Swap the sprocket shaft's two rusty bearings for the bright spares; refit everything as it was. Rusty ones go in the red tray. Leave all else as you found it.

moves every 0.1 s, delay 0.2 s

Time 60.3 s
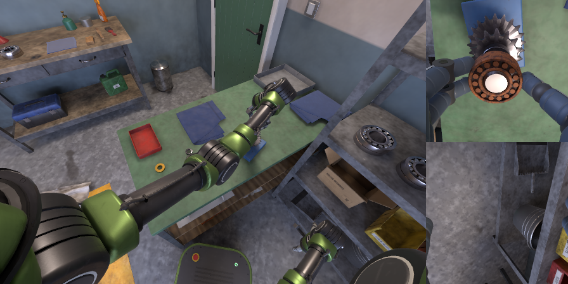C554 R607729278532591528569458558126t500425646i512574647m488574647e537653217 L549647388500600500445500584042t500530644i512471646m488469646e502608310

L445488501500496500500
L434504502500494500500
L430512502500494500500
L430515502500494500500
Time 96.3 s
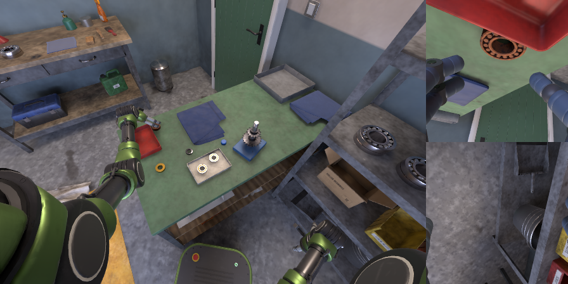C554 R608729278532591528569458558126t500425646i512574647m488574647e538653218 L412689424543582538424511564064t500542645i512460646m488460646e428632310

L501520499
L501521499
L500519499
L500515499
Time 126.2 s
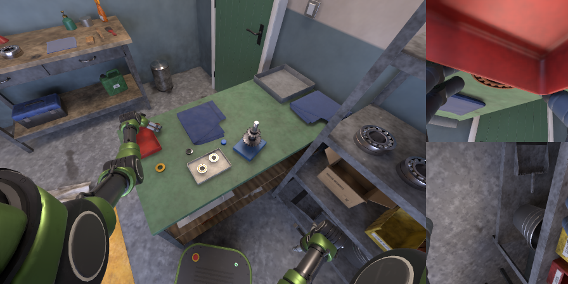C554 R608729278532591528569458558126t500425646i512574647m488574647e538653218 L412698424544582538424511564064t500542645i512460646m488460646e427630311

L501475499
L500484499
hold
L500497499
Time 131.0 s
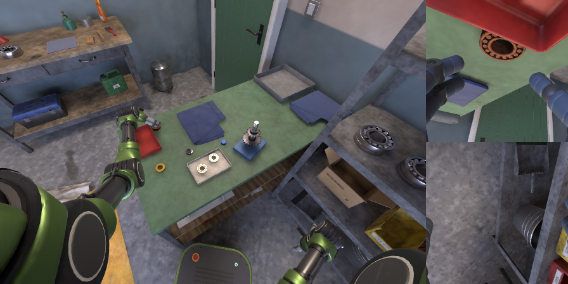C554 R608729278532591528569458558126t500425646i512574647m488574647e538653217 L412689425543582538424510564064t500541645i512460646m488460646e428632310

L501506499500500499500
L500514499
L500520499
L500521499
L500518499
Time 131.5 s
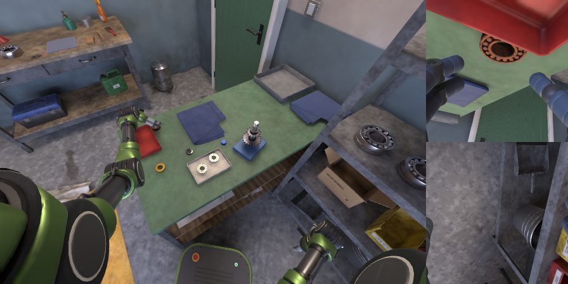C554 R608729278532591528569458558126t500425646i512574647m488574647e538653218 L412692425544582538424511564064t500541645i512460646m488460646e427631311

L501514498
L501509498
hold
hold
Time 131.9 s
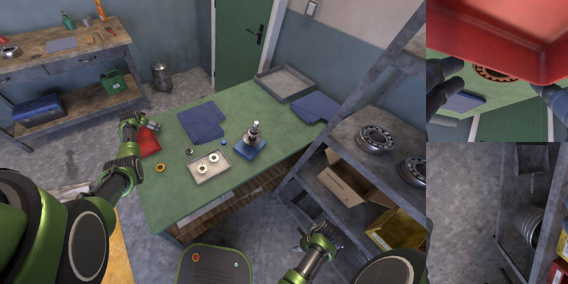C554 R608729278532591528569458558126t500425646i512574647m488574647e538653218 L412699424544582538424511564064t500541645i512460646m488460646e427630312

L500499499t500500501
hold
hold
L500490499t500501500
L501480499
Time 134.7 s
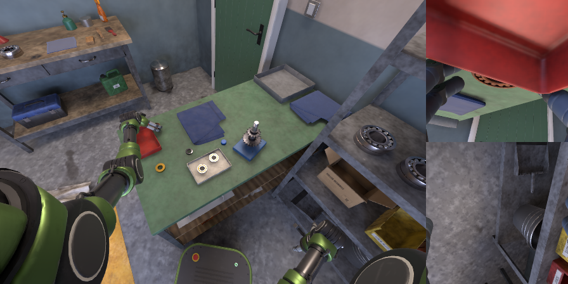C554 R608729278532591528569458558126t500425646i512574647m488574647e538653217 L412697425544582538424511564065t500542646i512460646m488460646e427630311

L501479499
hold
hold
hold
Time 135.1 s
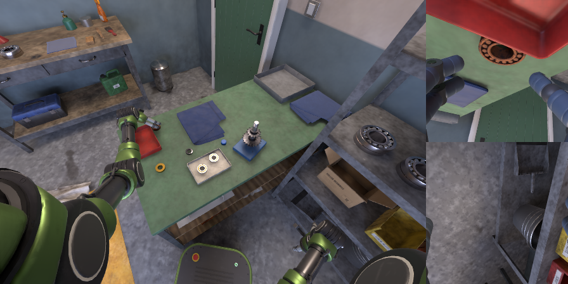C554 R608729278532591528569458558126t500425646i512574647m488574647e538653218 L412690425543582538424511564064t500541646i512460646m488460646e427632310

hold
L501506499
L501514499
L501520499
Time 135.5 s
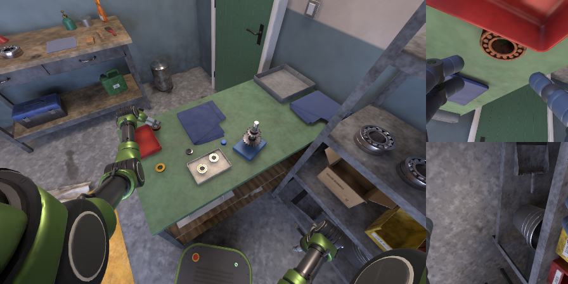C554 R608729278532591528569458558126t500425646i512574647m488574647e538653218 L412690425544582538424511564064t500541646i512460646m488460646e427631310

L501521499
L501518499
L500514499
L500509499
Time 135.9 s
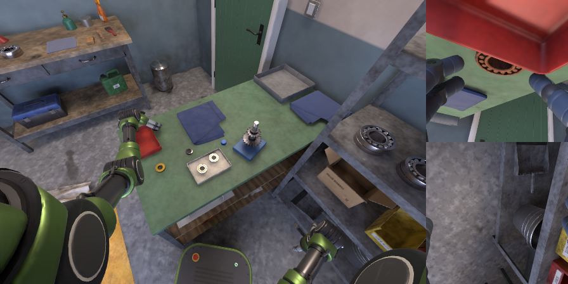C554 R608729278532591528569458558126t500425646i512574647m488574647e538653218 L413696425544582538424511564064t500541646i512460646m488460646e427630312

hold
hold
Lt500501500
hold
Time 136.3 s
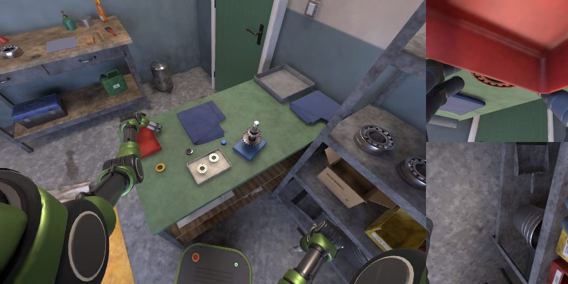C554 R608729278532591528569458558126t500425646i512574647m488574647e538653218 L412699425544582538424511564064t500541645i512460646m488460646e427629313

hold
L501489499
L501480499
L501472499
L501472498
L501479498
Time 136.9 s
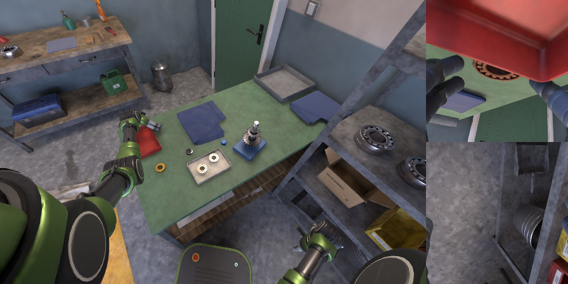C554 R608729278532591528569458558126t500425646i512574647m488574647e538653217 L413693425543582538424511564064t500542645i512460646m488460646e427631311

hold
L500495499
hold
hold
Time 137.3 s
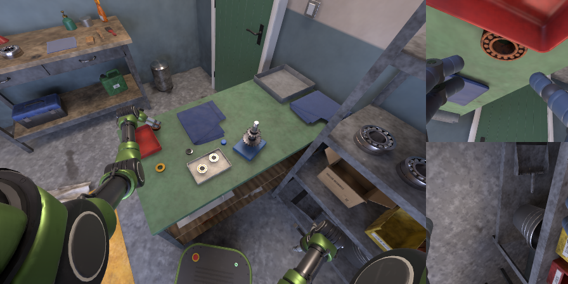C554 R608729278532591528569458558126t500425646i512574647m488574647e538653218 L413689425544582538424511564064t500542645i512460646m488460646e428632310

hold
L500506499
L500513499500500501500
L499520499
L500521499
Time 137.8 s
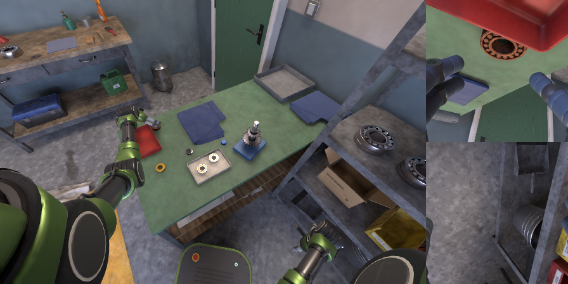C554 R608729278532591528569458558126t500425646i512574647m488574647e538653218 L412690425544582538424511564064t500542645i512460646m488460646e427631311

L500519499
L500514498
L500508498
hold
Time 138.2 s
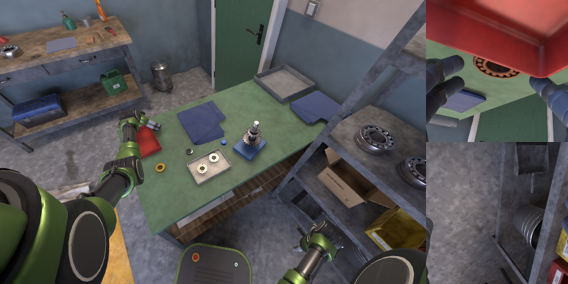C554 R608729278532591528569458558126t500425646i512574647m488574647e538653217 L412698425543582538424511564064t500542645i512460646m488460646e427630312

hold
L501499499
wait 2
L501489499
L501480499
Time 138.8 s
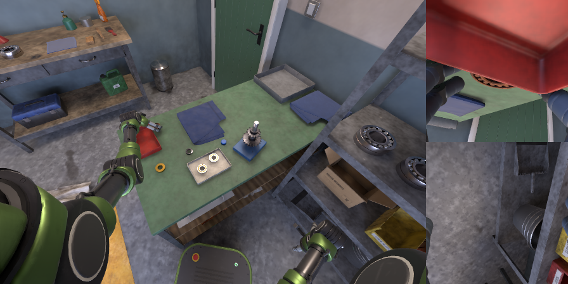C554 R608729278532591528569458558126t500425646i512574647m488574647e538653218 L412699425543582538424510564064t500542645i512460646m488460646e427630312

L500472499
L500473498
L500480499
L500488499
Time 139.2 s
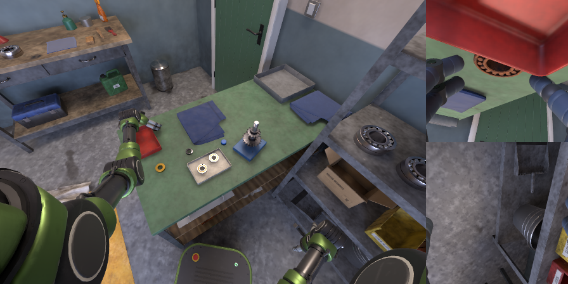C554 R608729278532591528569458558126t500425646i512574647m488574647e538653218 L412692425543582538424510564064t500542645i512460646m488460646e428631311

hold
hold
hold
L501506499
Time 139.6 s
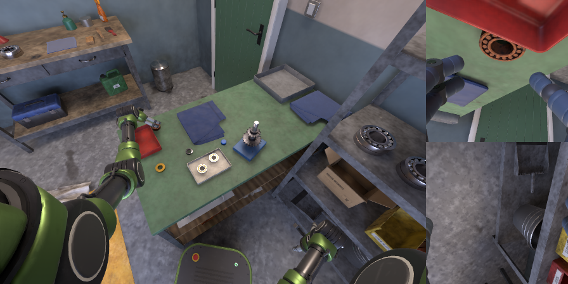C554 R608729278532591528569458558126t500425646i512574647m488574647e538653218 L412689425543582538424510564064t500542645i512460646m488460646e428632310

L502514499
L502520500
L501521500
L501518499
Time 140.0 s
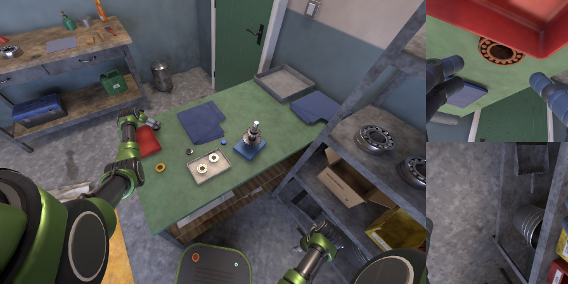C554 R608729278532591528569458558126t500425646i512574647m488574647e538653218 L412694425543582538424511564064t500542645i512460646m488460646e427631311

L501514498
L501509498
hold
hold
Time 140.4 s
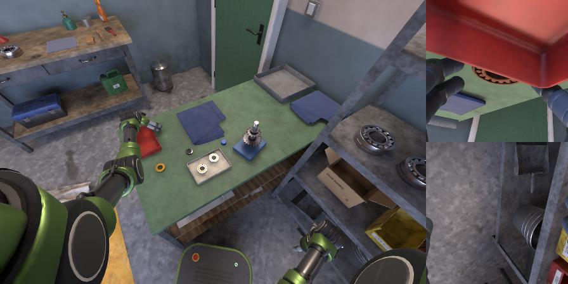C554 R608729278532591528569458558126t500425646i512574647m488574647e538653218 L413699425543582538424511564064t500542645i512460646m488460646e427630312

hold
hold
L500489499
L500479499
L500472499
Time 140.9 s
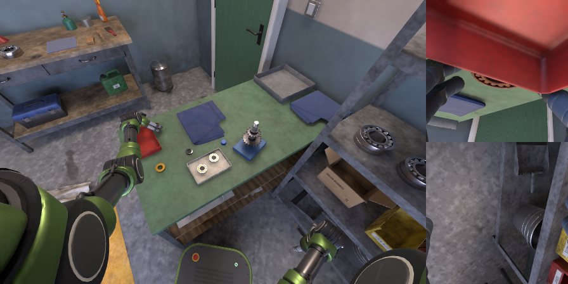C554 R608729278532591528569458558126t500425646i512574647m488574647e538653218 L413698425543582538424510564064t500542645i512460646m488460646e427630312

L500472499
L501480499
L501488499
hold
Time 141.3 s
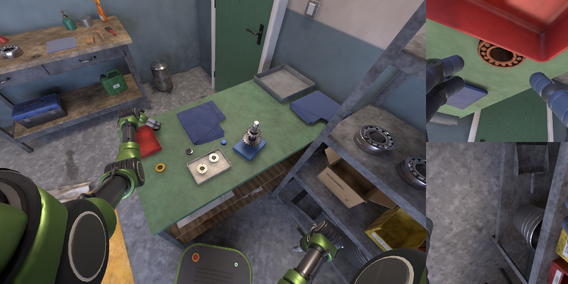C554 R608729278532591528569458558126t500425646i512574647m488574647e538653218 L412690425543582538424510564064t500542645i512460646m488460646e428631311

hold
hold
L500506499
L500514498500500499500
L500520499
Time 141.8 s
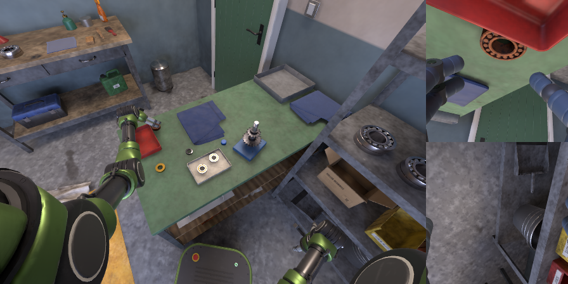C554 R608729278532591528569458558126t500425646i512574647m488574647e538653218 L413689425543582538424510564064t500542645i512460646m488460646e428632310

L500521499
L500518499
L500514498
L500508498
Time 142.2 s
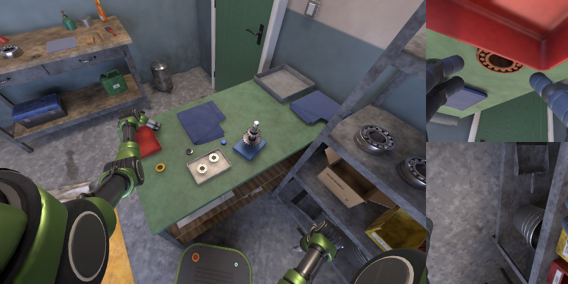C554 R608729278532591528569458558126t500425646i512574647m488574647e538653218 L413696425544582537424511564064t500542645i512460646m488460646e427630312

hold
hold
hold
L500490499
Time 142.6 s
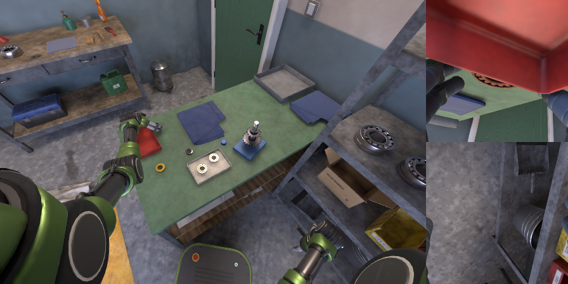C554 R608729278532591528569458558126t500425646i512574647m488574647e538653218 L412699425544582538424511564064t500542645i512460646m488460646e427629312

L500480499
L500472499
L501472499
L501479499
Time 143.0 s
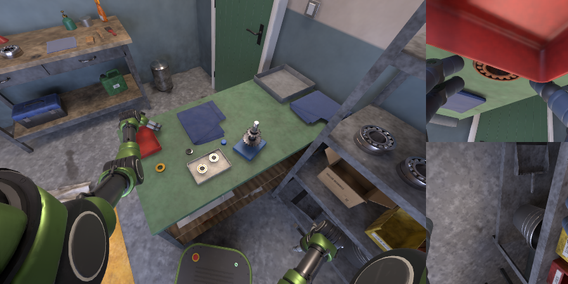C554 R608729278532591528569458558126t500425646i512574647m488574647e538653217 L412693424543582538424511564064t500542645i512460646m488460646e427631311

L501488499
hold
hold
hold
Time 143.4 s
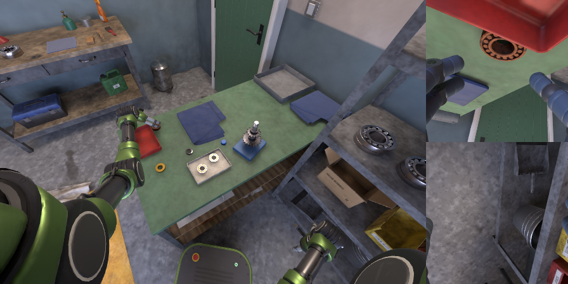C554 R608729278532591528569458558126t500425646i512574647m488574647e538653218 L412689425544582538424511564064t500542645i512460646m488460646e427631310

L501506499
L501513499
L501520499
L501521499
L500519499
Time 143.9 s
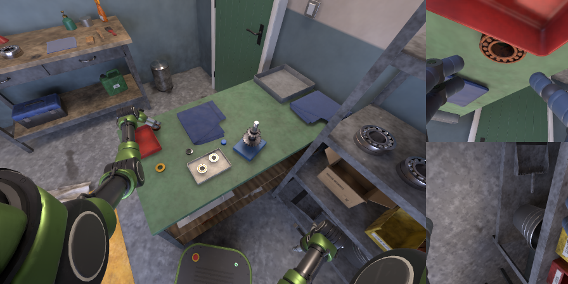C554 R608729278532591528569458558126t500425646i512574647m488574647e538653218 L412692425544582537424511564064t500542645i512460646m488460646e427631311

L500514499
L500508498
hold
hold
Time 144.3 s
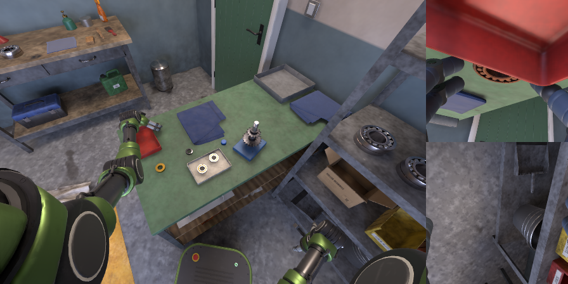C554 R608729278532591528569458558126t500425646i512574647m488574647e538653217 L412698425544582538424511564064t500542645i512460646m488460646e427629312

hold
L501490499
L501480499
L501472499
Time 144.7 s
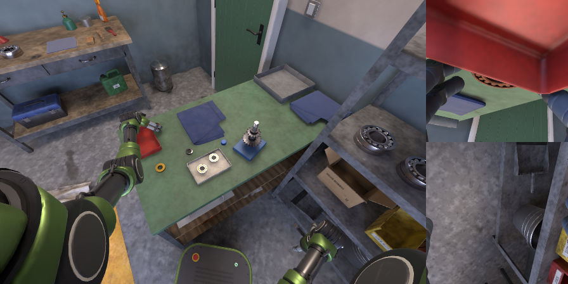C554 R608729278532591528569458558126t500425646i512574647m488574647e538653218 L412698424544582538424511564064t500542645i512460646m488460646e427630312

L501472499
L501480499
L500488499
hold
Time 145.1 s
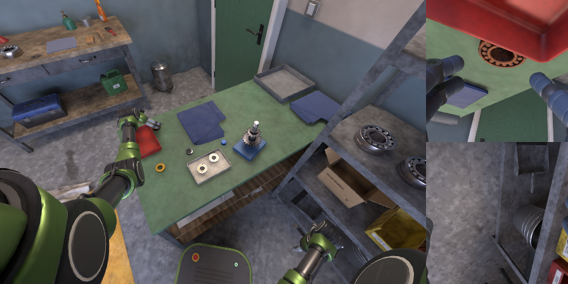C554 R608729278532591528569458558126t500425646i512574647m488574647e538653218 L413690425543582538424511564064t500542645i512460646m488460646e428631310

hold
hold
L500506499
L500514499
L500520499500500501500
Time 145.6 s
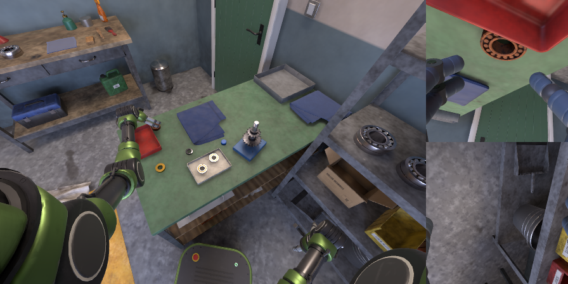C554 R608729278532591528569458558126t500425646i512574647m488574647e538653218 L412690425544582538424511564064t500542645i512460646m488460646e428631310

L500521500
L500518499
L501514499
L501508498
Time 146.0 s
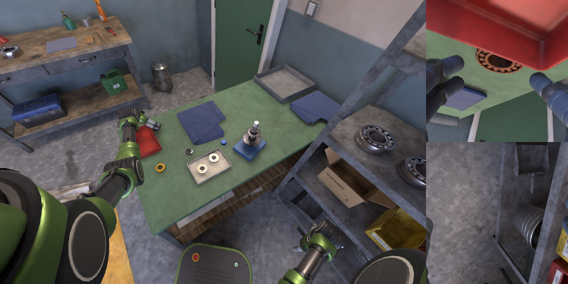C554 R608729278532591528569458558126t500425646i512574647m488574647e538653218 L412696425543582537424511564064t500542645i512460646m488460646e427630312

hold
hold
hold
L500490499
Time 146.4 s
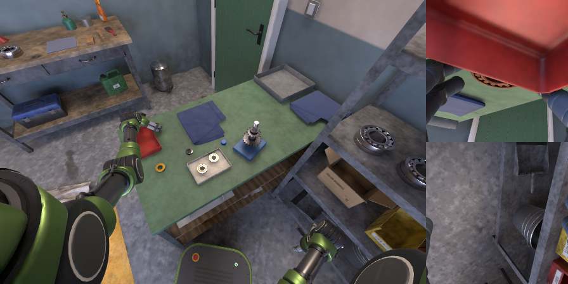C554 R608729278532591528569458558126t500425646i512574647m488574647e538653218 L412699425543582537424511564064t500542645i512460646m488460646e427629312

L500480499
L500472499
L501472499
L501480499
